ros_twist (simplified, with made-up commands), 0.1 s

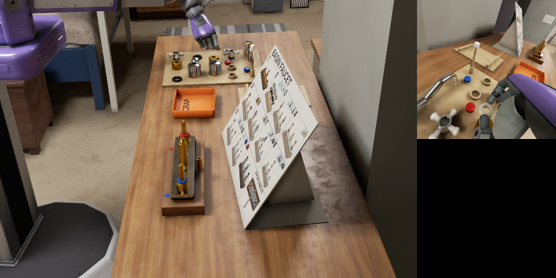R 635 330 65, 34 11 -93, 31 -95 0, 6, tips 18 29 104, 18 66 105, 6 33 77, -8 30 70, -17 31 62. Camera 832 -1480 824, -11 84 -53, 99 11 -4

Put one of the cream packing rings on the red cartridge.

twist: {linear: {x: 0.042, y: -0.225, z: 0.029}, angular: {x: 0.00, y: 0.01, z: 0.35}}
gripper: {position: 0.003}
thumb: {thumb_x: 0.000, thumb_y: 0.000, thumb_z: 0.000}
index: {index_x: 0.000, index_y: 0.000, index_z: 0.000}
middle: {middle_x: 0.000, middle_y: 0.000, middle_z: 0.000}
ring: {ring_x: 0.000, ring_y: 0.000, ring_z: 0.000}
little: {little_x: 0.000, little_y: 0.000, little_z: 0.000}
